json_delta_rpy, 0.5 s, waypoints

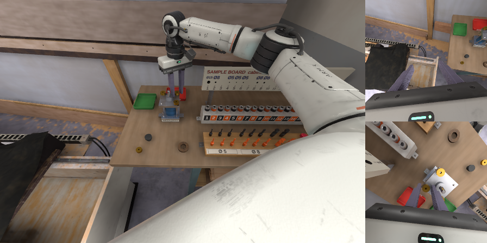R 584 -225 133, 0 1 -100, -9 100 1, 34. L 450 310 325, 49 -9 -87, -17 -99 1, 85. Base. Head -26 50. Camera 139 -34 490, 57 -29 -77, -45 -90 0

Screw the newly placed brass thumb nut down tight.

{"right": {"position": {"x": -0.2, "y": -0.3, "z": -0.1}, "rotation": {"roll": 0.0, "pitch": 0.0, "yaw": 5.7}, "grip": 0.00}, "left": {"position": {"x": 0.0, "y": -0.1, "z": 0.0}}, "base": {"forward": 0.1, "left": 0.0, "turn_left": 0.0}}
